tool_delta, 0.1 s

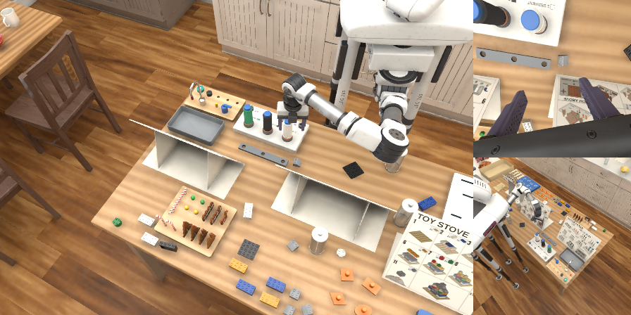R 121 1178 934, 0 100 0, 100 0 -9, 74. Base. Camera 2249, -6 82 56, 100 8 0

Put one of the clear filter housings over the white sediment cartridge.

R463543495500500482500
